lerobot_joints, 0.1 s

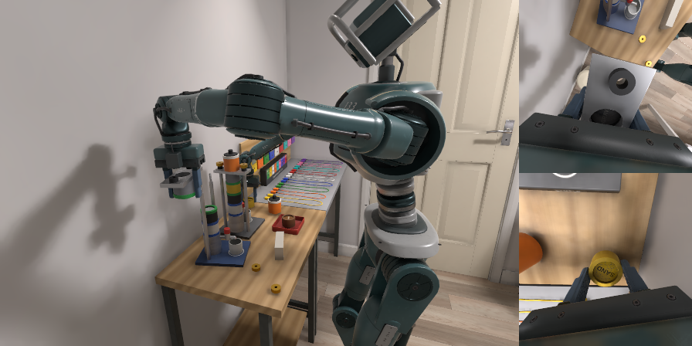R joints 73 45 -111 49 -77 57 -89, 527 -445 39, 1 -1 -100, 100 4 0, 55. L joints 109 35 -107 81 107 -87 -44, 532 200 338, -1 0 -100, -100 -4 1, 58. Torso joints 483. Base. Camera 209 846 608, 18 -93 -31, -98 -18 -5
{"right_j1.pos": 73.2, "right_j2.pos": 45.2, "right_j3.pos": -110.9, "right_j4.pos": 49.4, "right_j5.pos": -77.2, "right_j6.pos": 57.3, "right_j7.pos": -89.4, "right_grip.pos": 50, "left_j1.pos": 109.0, "left_j2.pos": 34.9, "left_j3.pos": -107.2, "left_j4.pos": 81.0, "left_j5.pos": 106.7, "left_j6.pos": -87.1, "left_j7.pos": -44.3, "left_grip.pos": 53, "t1.pos": 482.8, "forward.pos": 0.0, "left.pos": 0.0, "turn_left.pos": 0.0}

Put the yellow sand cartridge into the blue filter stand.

{"right_j1.pos": 73.8, "right_j2.pos": 45.6, "right_j3.pos": -111.0, "right_j4.pos": 50.2, "right_j5.pos": -77.5, "right_j6.pos": 57.5, "right_j7.pos": -89.1, "right_grip.pos": 37, "left_j1.pos": 109.1, "left_j2.pos": 35.0, "left_j3.pos": -107.2, "left_j4.pos": 81.0, "left_j5.pos": 106.7, "left_j6.pos": -87.2, "left_j7.pos": -44.3, "left_grip.pos": 36, "t1.pos": 483.0, "forward.pos": -0.1, "left.pos": 0.0, "turn_left.pos": 0.0}
